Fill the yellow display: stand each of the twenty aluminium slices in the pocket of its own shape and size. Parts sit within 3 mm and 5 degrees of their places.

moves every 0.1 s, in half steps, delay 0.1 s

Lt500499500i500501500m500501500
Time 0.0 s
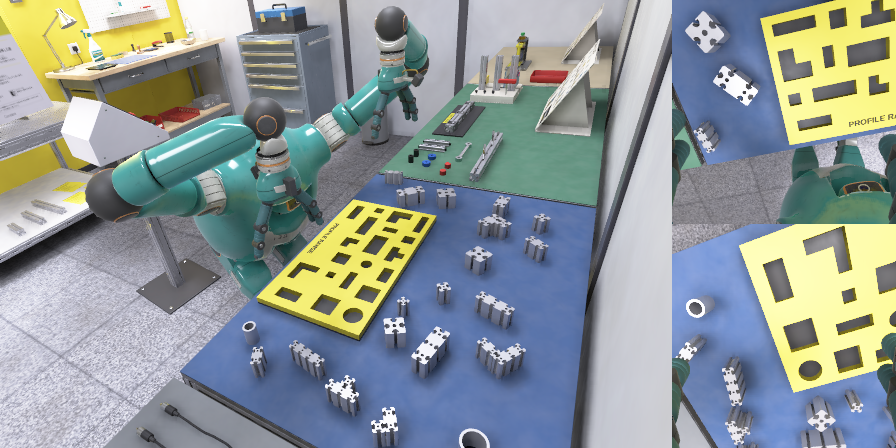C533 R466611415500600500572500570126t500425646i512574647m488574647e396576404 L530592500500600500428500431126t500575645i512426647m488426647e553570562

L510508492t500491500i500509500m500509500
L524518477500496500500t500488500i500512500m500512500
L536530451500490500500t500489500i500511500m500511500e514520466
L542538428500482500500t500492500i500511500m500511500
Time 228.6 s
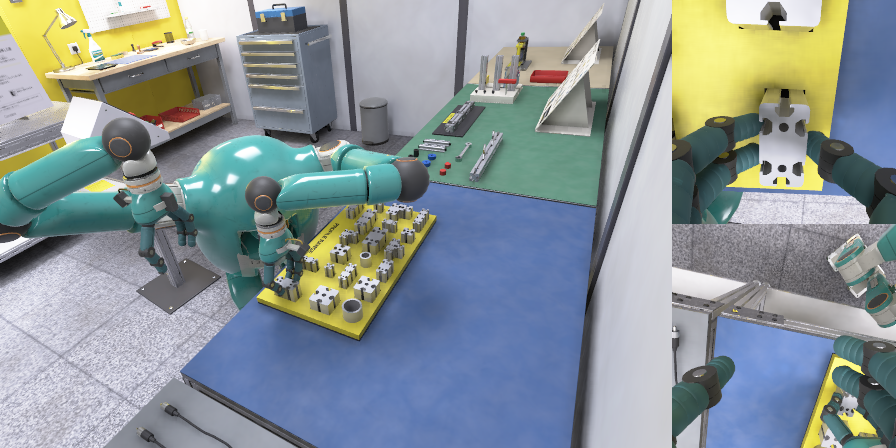C533 R410611407500600500527500596067t500457646i512541647m488541647e340581403 L457651421501600500448501415025t500521645i512479647m488479647e529601437

L500510500
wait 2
Lt500490497i500508498m500508498
L500500500t500498500i500502500m500502500
L500498500t500501500i500499500m500499500
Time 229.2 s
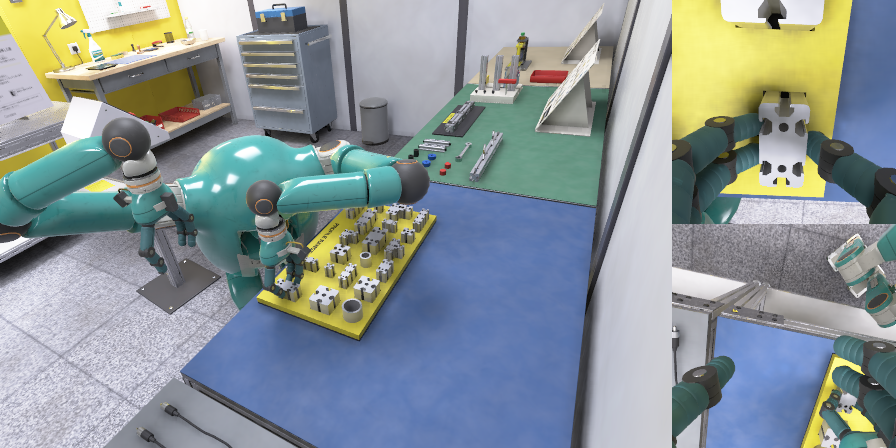C533 R410611407500600500527500596067t500457646i512541647m488541647e340581403 L457652421501600500448501415025t500521645i512478647m488479647e529601437

L500496500t500502500i500498500m500498500
L500486500t500503500i500497500m500497500
L500472500t500503500i500496500m500496500
L500450500t500503500i500498500
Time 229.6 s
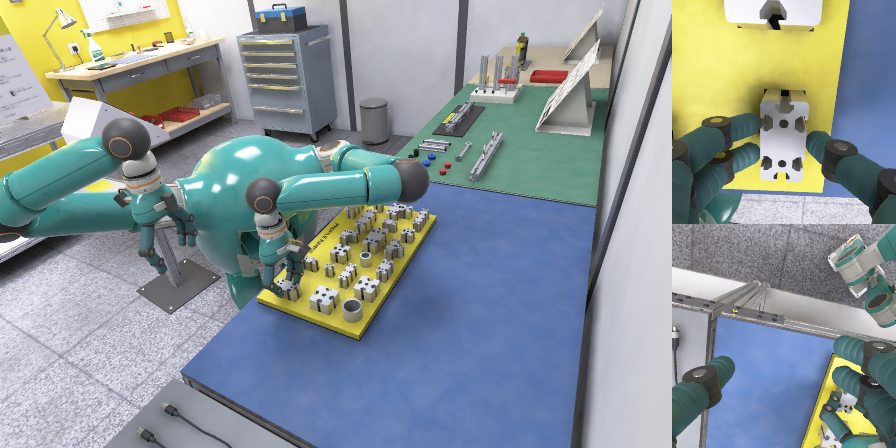C533 R410611407500600500527500596067t500457646i512541647m488541647e340581403 L457650421501600500448501415031t500524646i512476647m488476647e529601437

L500428500i500499500e497454512
L500406500t500502500
L500394500e489428522
L500396500e486426525
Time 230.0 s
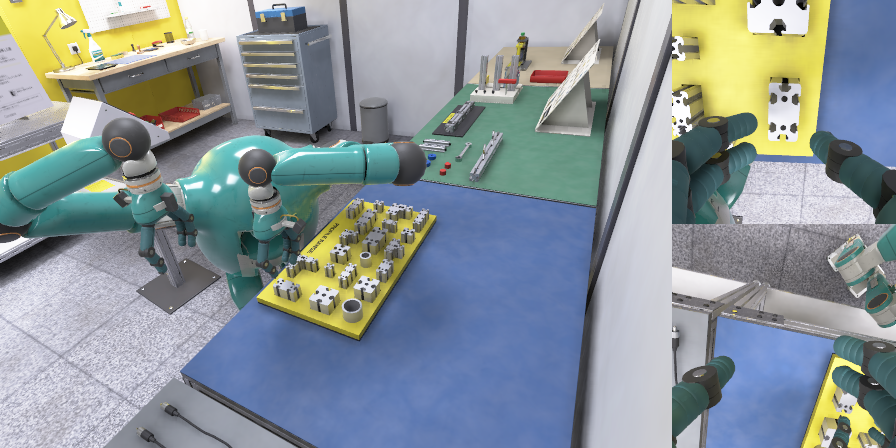C533 R410611407500600500527500596067t500457646i512541647m488541647e340581403 L457630422501600500448501415036t500527646i512474647m488473647e527588441

L500406498e486438523
L500432500500500502500
L500454500
L500478500
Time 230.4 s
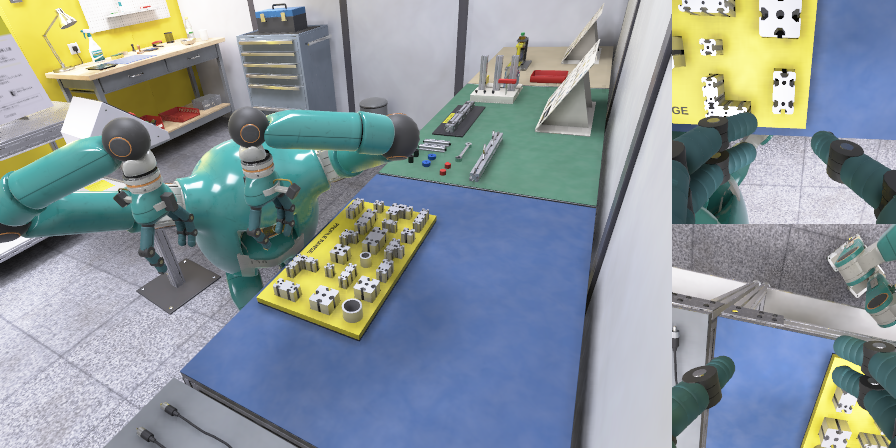C533 R410611407500600500527500596067t500457646i512541647m488541647e340581403 L457615422500600500448500415037t500527646i512474647m488473647e525579444

L498492500
hold
hold
hold
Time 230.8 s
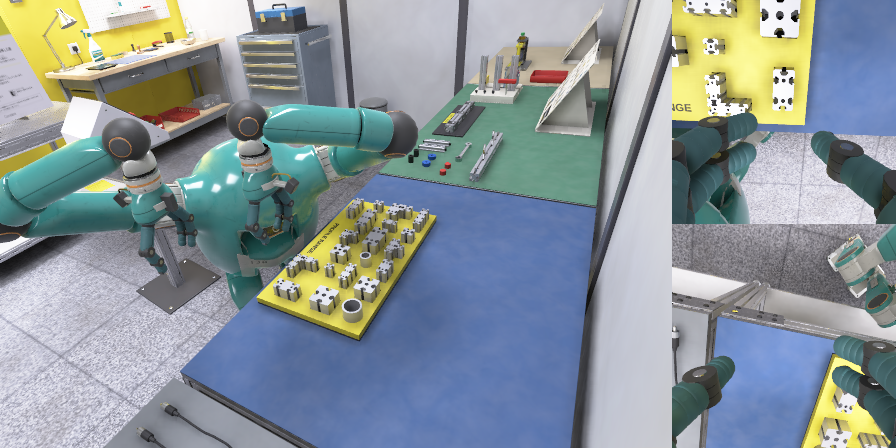C533 R410611407500600500527500596067t500457646i512541647m488541647e340581403 L457613421500600500447500415037t500527646i512474647m488473647e524578444

hold
hold
hold
hold
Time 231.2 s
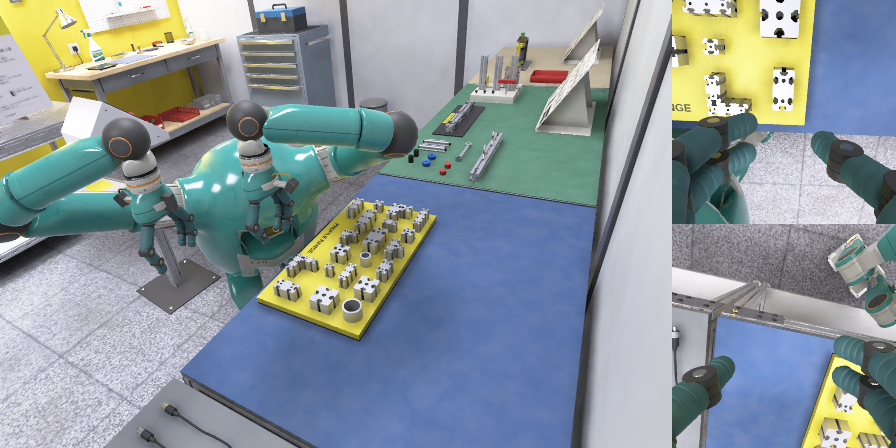C533 R410611407500600500527500596067t500457646i512541647m488541647e340581403 L457613421500600500447500415037t500527646i512474647m488473647e524578444

hold
hold
hold
hold
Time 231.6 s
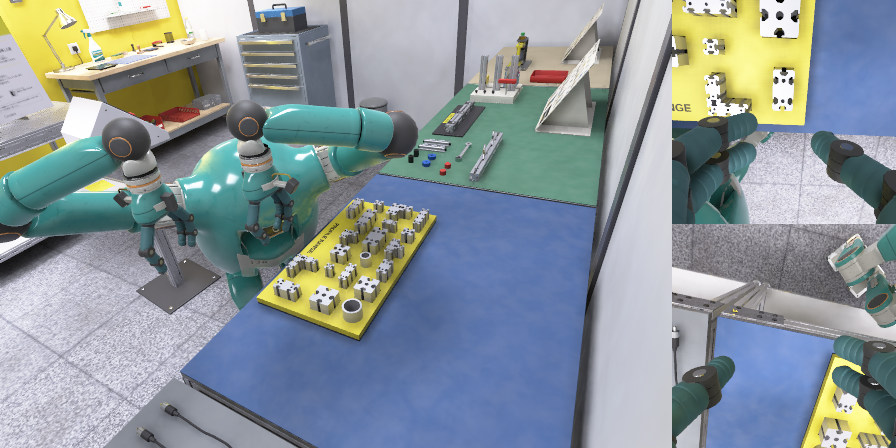C533 R410611407500600500527500596067t500457646i512541647m488541647e340581403 L457613421500600500447500415037t500527646i512474647m488473647e524578444

done
